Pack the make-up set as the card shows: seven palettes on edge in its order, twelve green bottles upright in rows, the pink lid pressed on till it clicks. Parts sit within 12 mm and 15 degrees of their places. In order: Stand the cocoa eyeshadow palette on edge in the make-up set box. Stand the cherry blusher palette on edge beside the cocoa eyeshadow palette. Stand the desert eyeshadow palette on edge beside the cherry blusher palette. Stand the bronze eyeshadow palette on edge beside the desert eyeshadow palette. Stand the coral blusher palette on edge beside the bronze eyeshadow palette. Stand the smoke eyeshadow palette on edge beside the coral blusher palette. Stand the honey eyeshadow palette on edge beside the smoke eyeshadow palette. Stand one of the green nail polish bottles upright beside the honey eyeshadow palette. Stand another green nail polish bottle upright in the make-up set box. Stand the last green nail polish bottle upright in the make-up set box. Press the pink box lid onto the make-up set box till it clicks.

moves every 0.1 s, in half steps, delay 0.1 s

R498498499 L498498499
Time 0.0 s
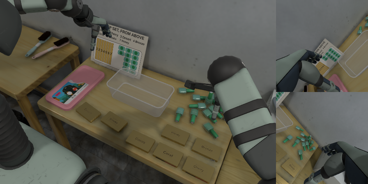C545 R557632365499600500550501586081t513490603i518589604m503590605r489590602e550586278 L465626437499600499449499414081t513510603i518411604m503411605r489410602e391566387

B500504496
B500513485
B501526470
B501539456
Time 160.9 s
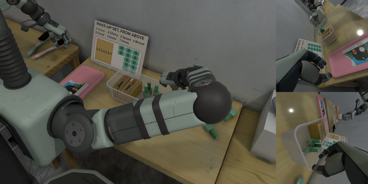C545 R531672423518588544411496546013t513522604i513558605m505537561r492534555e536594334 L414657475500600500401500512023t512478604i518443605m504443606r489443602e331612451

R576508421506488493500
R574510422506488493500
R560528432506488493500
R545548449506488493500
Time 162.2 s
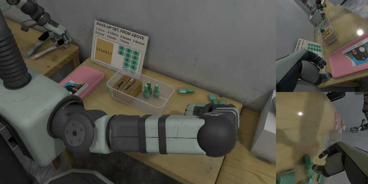C545 R552688401517581556404500529013t513522604i513558605m505537562r492534555e538605322 L414657475500600500401500512023t512478604i518443605m504443606r489443602e331612451

R500536500502502499500
R500540500
R500530500
R499516498
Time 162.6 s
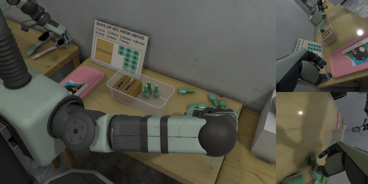C545 R553694402518581556405500530013t513522604i513558605m505537562r492534555e539608324 L414657475500600500401500512023t512478604i518443605m504443606r489443602e331612451

R498504499500500500500
hold
hold
R499498498t500501500i500498500
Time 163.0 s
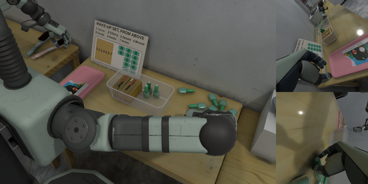C545 R553697402518581556405500530013t513522604i513558605m505537562r492534555e540610325 L414657475500600500401500512023t512478604i518443605m504443606r489443602e331612451

Rt500505500i500495500
hold
Ri500495500
Rt500504500i501495500
Rt500499500
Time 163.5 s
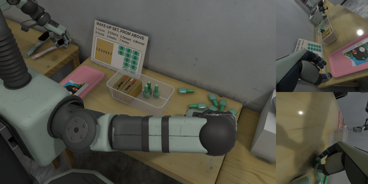C545 R553697402518581556405500530006t513526604i513553606m505537562r492534555e540610325 L414657475500600500401500512023t512478604i518443605m504443606r489443602e331612451

Rt500500499i500499499
Rm500500499
Rr500500499
Rt500502500
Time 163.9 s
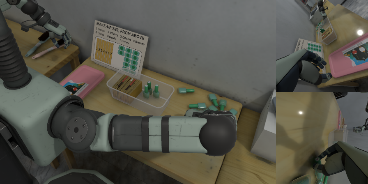C545 R553697402518581556405500530007t513525604i513551605m505537562r492534555e540610325 L414657475500600500401500512023t512478604i518443605m504443606r489443602e331612451

hold
hold
hold
hold
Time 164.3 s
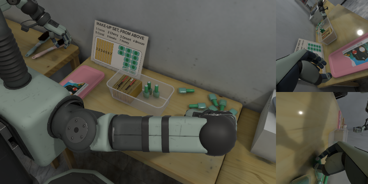C545 R553697402518581556405500530006t513526604i513552605m505537561r492534554e540610325 L414657475500600500401500512023t512478604i518443605m504443606r489443602e331612451

hold
R499482502502500499500
R502464509504500499500
R504456516505500497500
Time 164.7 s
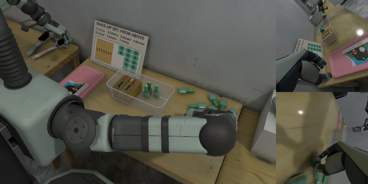C545 R553694402518580557405500530006t513526604i513552605m505537561r492534554e540609324 L414657475500600500401500512023t512478604i518443605m504443606r489443602e331612451

R506458521505500497500
R508462528507500498500
R509468532507500498500
R504482520
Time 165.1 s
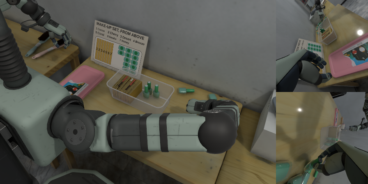C545 R555686408519577561405500530006t513526604i513552605m505537561r492534554e539606324 L414657475500600500401500512023t512478604i518443605m504443606r489443602e331612451

R500494506
hold
hold
R499496498t501503500i500498500
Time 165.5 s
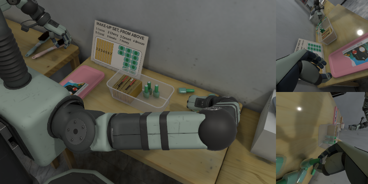C545 R555684410520577561405500530006t513526604i513552605m505537561r492534554e539606326 L414657475500600500401500512023t512478604i518443605m504443606r489443602e331612451

R499490498t501507498i501493498m500499499r500500499
R499466498t502512496i502488496m500500497r500500498
R499438498499500502500t501513495i502487495
R498424499490504505500m500500497r500500498
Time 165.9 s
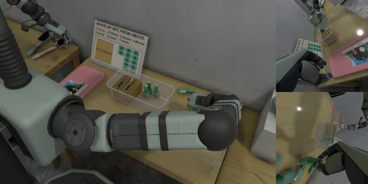C545 R555680410520577561405500530003t514528604i513551605m505537559r492534553e538604325 L414657475500600500401500512023t512478604i518443605m504443606r489443602e331612451

R496422501481508509500m500500497r500500498
R485424508476510510500i502488496r500500498
R470432516476510511500m500500497r500500498
R445454531476510511500
